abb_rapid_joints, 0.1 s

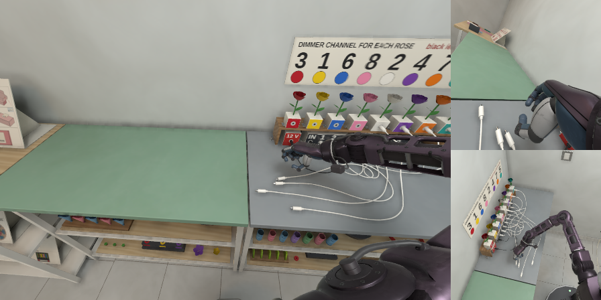R joints 22 104 -53 105 -10 24 104, 404 -385 111, 18 30 -94, 90 34 28, 9, tips 14 24 90, 15 55 91, 5 36 62, -8 34 55, -18 33 50. Torso joints 637. Base. Camera 126 -36 544, 67 -29 -68, -39 -92 0
MoveAbsJ [22.1,104.2,-52.8,105.0,-9.5,23.9,104.2], vmax, fine, tool0;
g_MoveTo 8.7;
Set_thumb [14.4,24.3,90.4];
Set_index [14.6,54.9,91.3];
Set_middle [5.4,36.3,62.0];
Set_ring [-8.2,33.7,55.1];
Set_little [-17.8,32.8,49.7];
Set_torso [637.4];
Set_base [0.0,0.0,0.0];

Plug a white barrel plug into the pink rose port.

MoveAbsJ [29.9,106.8,-65.7,108.3,1.2,19.8,99.0], vmax, fine, tool0;
g_MoveTo 9.3;
Set_thumb [14.6,23.9,90.2];
Set_index [14.8,54.7,91.2];
Set_middle [5.4,36.2,61.5];
Set_little [-17.6,32.8,49.9];
Set_base [0.0,-0.1,0.0];
